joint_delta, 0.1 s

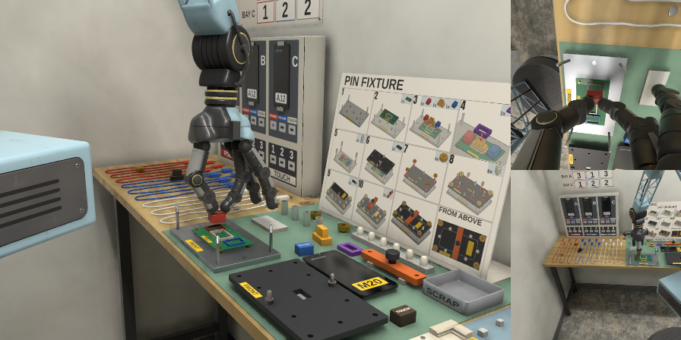R joints -11 37 -7 118 6 31 29, 597 43 74, -10 -3 -99, 87 -49 -8, 4, tips 0 -14 176, 30 96 176, 0 13 179, -30 97 175. Torso joints 515. Base. Camera -135 -482 350, 83 50 -23, 52 -85 0

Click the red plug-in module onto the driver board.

R505502504499504500497496t500515493i500500500m500477489r500497501 B500500500
